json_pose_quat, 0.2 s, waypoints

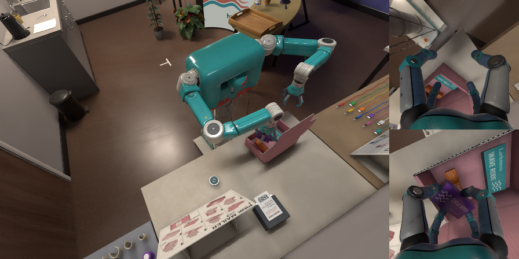R 438 -35 123, -1 0 -100, 91 41 0, 65, tips 0 -40 123, 26 0 123, 0 38 123, -27 0 123. L 353 233 166, 1 0 -100, -1 100 0, 84, tips 0 49 123, 49 0 123, 0 -49 123, -49 0 123. Base. Camera 765 -564 1035, -53 21 -82, 51 85 -11
{"right": {"position": [0.438, -0.035, 0.123], "rotation": [0.003, -0.545, -0.838, 0.001], "gripper": 0.065, "thumb": [0.000, -0.040, 0.123], "index": [0.026, 0.000, 0.123], "middle": [0.000, 0.038, 0.123], "ring": [-0.027, 0.000, 0.123]}, "left": {"position": [0.353, 0.233, 0.166], "rotation": [0.004, -0.005, 1.000, -0.001], "gripper": 0.084, "thumb": [0.000, 0.049, 0.123], "index": [0.049, 0.000, 0.123], "middle": [0.000, -0.049, 0.123], "ring": [-0.049, 0.000, 0.123]}, "base": [0.000, 0.000, 0.000]}

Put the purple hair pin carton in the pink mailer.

{"right": {"position": [0.451, 0.020, 0.101], "rotation": [0.001, -0.572, -0.820, 0.001], "gripper": 0.050, "thumb": [0.000, -0.026, 0.120], "index": [0.007, 0.000, 0.115], "middle": [0.000, 0.018, 0.117], "ring": [-0.009, 0.000, 0.115]}, "left": {"position": [0.352, 0.233, 0.165], "rotation": [0.003, -0.009, 1.000, -0.003]}, "base": [-0.001, 0.000, 0.001]}
